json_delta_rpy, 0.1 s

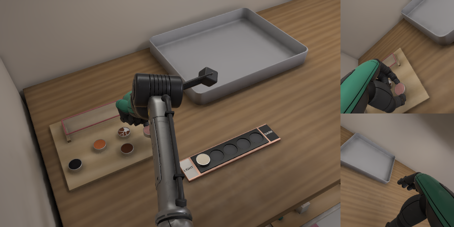R 464 44 1122, 0 0 -100, 100 0 0, 96, tips 15 -12 123, 21 106 124, 4 106 125, -13 107 122, -28 104 102. L 549 489 851, 0 0 -100, -99 -16 0, 12, tips 15 -28 124, 15 -67 125, 7 -44 71, -10 -40 63, -21 -39 57. Base. Camera 96 556 1360, 68 -17 -71, -29 -96 -4

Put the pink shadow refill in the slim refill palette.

{"left": {"position": {"x": -8.5, "y": -12.4, "z": 3.5}, "grip": 0.00, "middle": {"middle_x": 0.0, "middle_y": 0.0, "middle_z": -1.0}, "little": {"little_x": -0.3, "little_y": -0.1, "little_z": -1.6}}}
